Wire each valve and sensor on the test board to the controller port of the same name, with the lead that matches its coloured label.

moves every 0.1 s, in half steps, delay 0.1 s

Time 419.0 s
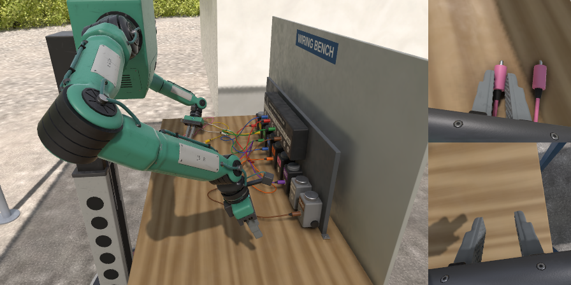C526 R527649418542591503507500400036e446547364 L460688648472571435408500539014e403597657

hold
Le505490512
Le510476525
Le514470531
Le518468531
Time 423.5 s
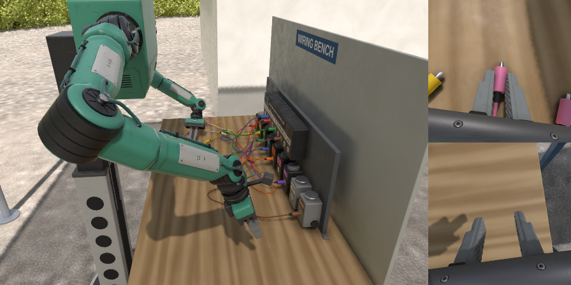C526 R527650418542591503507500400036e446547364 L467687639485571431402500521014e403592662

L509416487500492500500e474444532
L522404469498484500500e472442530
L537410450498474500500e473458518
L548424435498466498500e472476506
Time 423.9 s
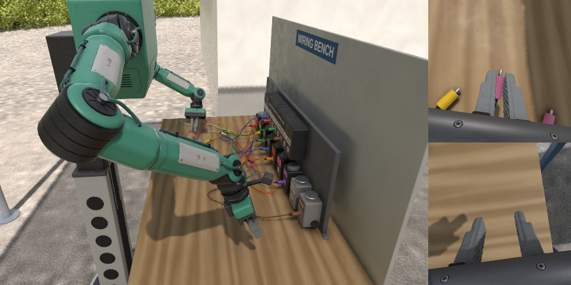C526 R527649418542591503507500400036e446547364 L470669635491571431401500513000e397582668

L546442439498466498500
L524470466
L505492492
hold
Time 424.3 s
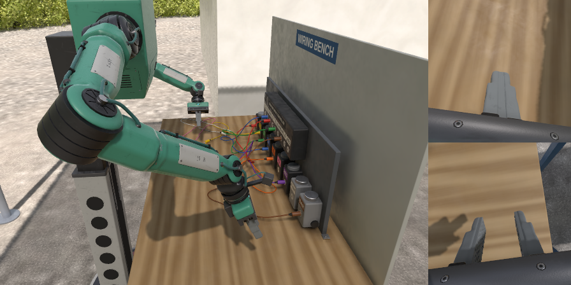C526 R527650418542591503507500400036e446547364 L478660625504571430400501495000e393578669

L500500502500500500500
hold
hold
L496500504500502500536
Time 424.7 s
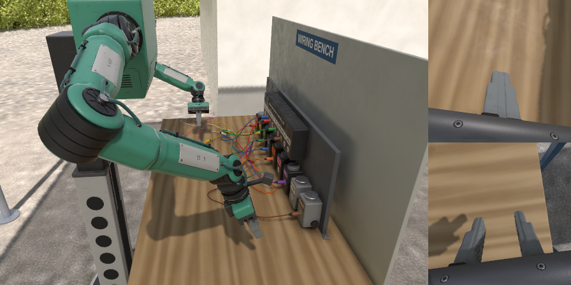C526 R527649418542591503507500400036e446547364 L478660625504571430400501495000e393578669

L490506523500506500500
L485516547500512500500
L478528567500520500500
L473538578500524500500
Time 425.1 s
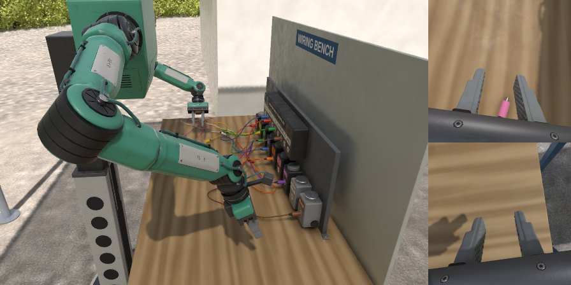C526 R527649418542591503507500400036e446547364 L476662632499571430400500501036e394578669

L473552570500520502500
L480560555500516502500
L488556529500510500500
L495542510
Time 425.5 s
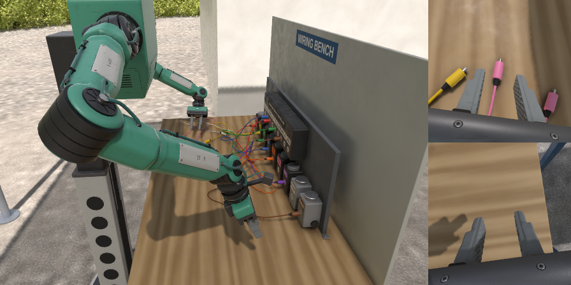C526 R527649418542591503507500400036e446547364 L471674646489570430401500515036e401583668

L496524500
hold
hold
hold
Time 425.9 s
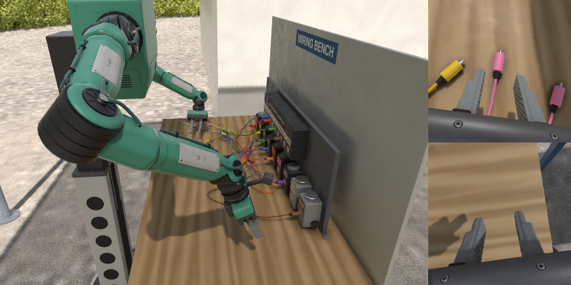C526 R527649418542591503507500400036e446547364 L471678646489571430401500516036e403587666

L495518482500502500500
L494538466500504500500
L494538464
L496528470500502500500
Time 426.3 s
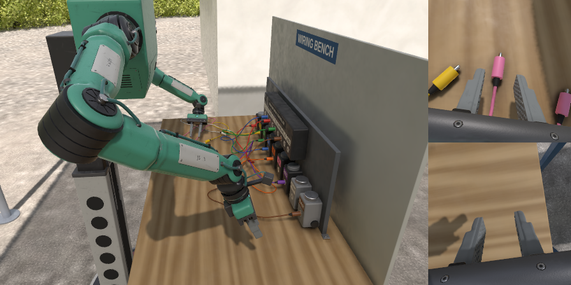C526 R527649418542591503507500400036e446547364 L471684642487571430402500518036e404590664

L494524474
L493520478
L497512488
hold
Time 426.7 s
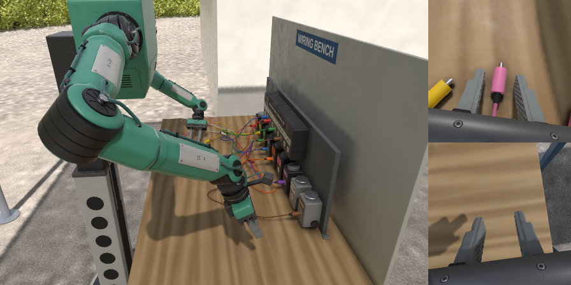C526 R527649418542591503507500400036e446547364 L470689636487570430402500518036e404594661

L498502498500500500464
hold
hold
hold
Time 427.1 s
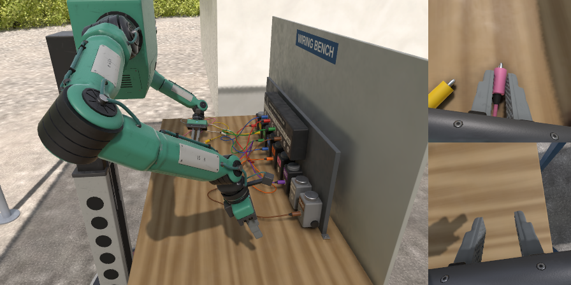C526 R527650418542591503507500400036e446547364 L470689636487570430402500518015e404594660

hold
hold
L496482500
L498460498
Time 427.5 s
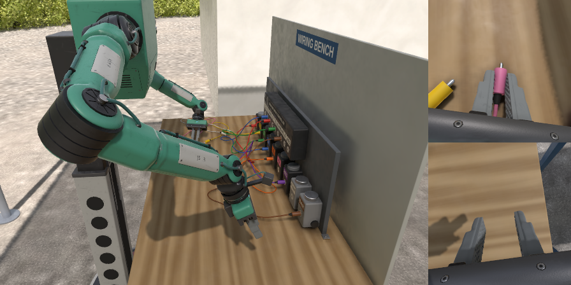C526 R527650418542591503507500400036e446547364 L470688636487570430402500518014e404594660

L502446496502498500500
L505442490500494500500
L513438483498490500500e482462523
L520434473498486500500e481464519
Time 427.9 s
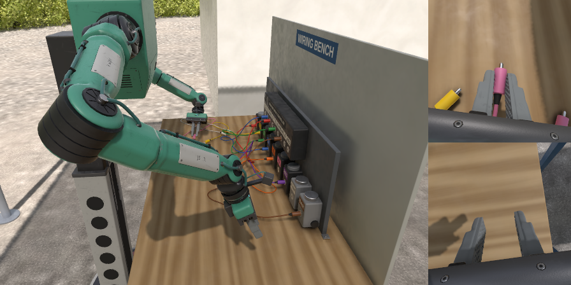C526 R527649418542591503507500400036e446547364 L471677635489571430401499515014e400588664

L529434462500478500500e477472513
L535440452500474498500e478480507
L538446448498472498500
L537450450498472500500
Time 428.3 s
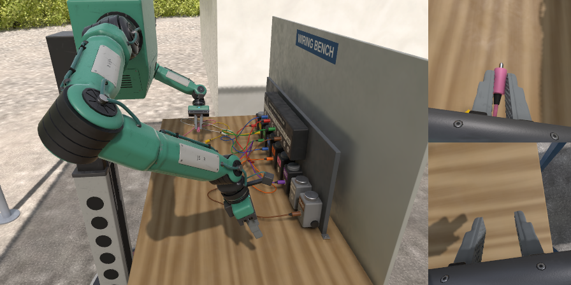C526 R527649418542591503507500400036e446547364 L478663626501571430400500499014e396581668

L533460456500476500500
L524472468500482500500
L511484483498488500500
hold
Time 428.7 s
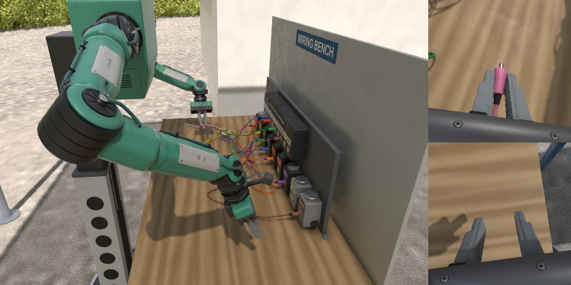C526 R527650418542591503507500400036e446547364 L484656618512571430401499483014e393580668

L498498500500500498500
hold
hold
L500500500e511486513
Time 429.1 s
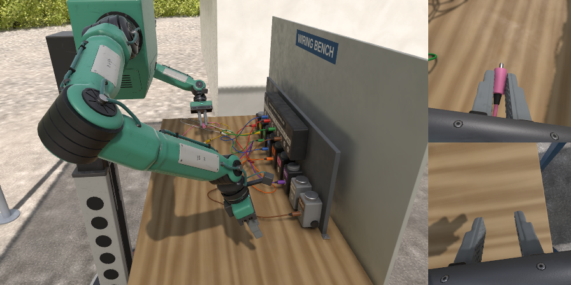C526 R527649418542591503507500400036e446547364 L484656617513571430402500482014e393580667

Le520472523
L498500502e522466526
L509486485500490500500e515472519
L533462454500474500500
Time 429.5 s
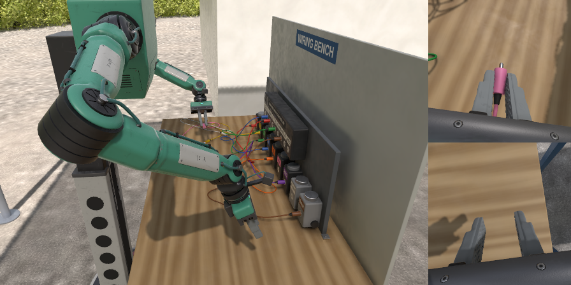C526 R527649418542591503507500400036e446547364 L485656617513571431402500481014e396575671

L549448429502462500500
L554450417502456500500
L552460411500454498500e505542478
L548470407498452498500e491584447
